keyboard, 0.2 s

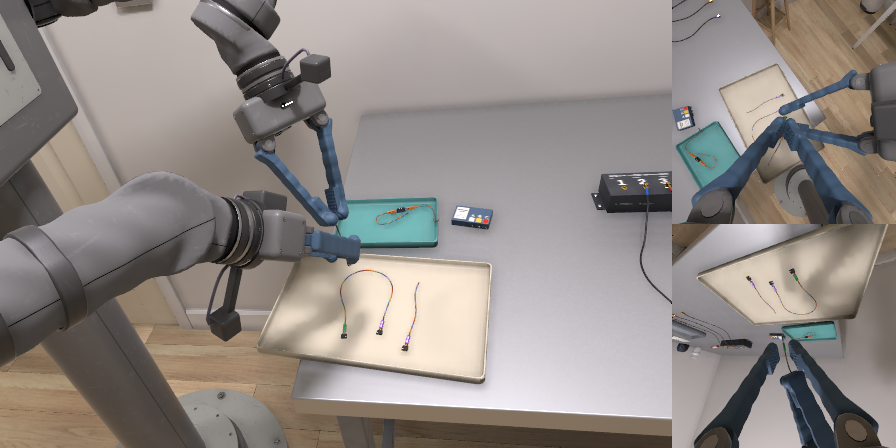R -59 409 471, 51 68 53, -84 25 49, 16. L -64 374 497, 30 86 -40, -79 -1 -61, 0. Camera 548, -10 61 78, 99 15 0

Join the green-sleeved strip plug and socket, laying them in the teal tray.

R> d3 f2 w4 x1 L> a1 s1 q4
